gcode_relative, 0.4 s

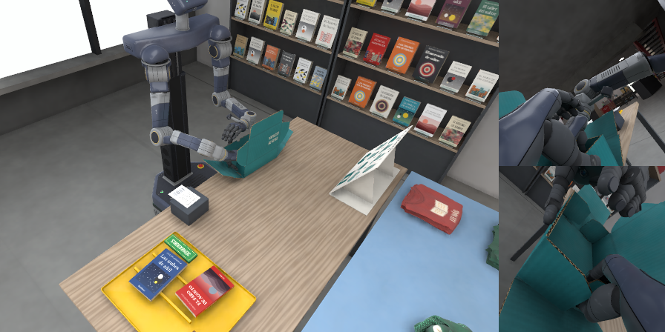R 528 -136 17, 24 17 -96, 21 95 22, 0, tips 14 42 122, 18 54 126, 3 53 125, -13 55 120, -28 56 109. L 422 -101 105, 21 -84 -50, -12 49 -86, 73, tips 14 -2 124, 21 -90 126, 4 -90 126, -12 -92 122, -28 -93 108. Base. Camera 1274 -1070 1088, -44 61 -66, 77 63 7

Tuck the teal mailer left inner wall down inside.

T1 G91 G1 X-1.2 Y-1.1 Z0.4 A9.8 B-5.0 C8.7 S0.0
T2 G91 G1 X0.6 Y-0.2 Z0.6 A0.0 B0.0 C0.0 S68.5
T2 M100 (thumb) -0.9 -1.1 -0.1
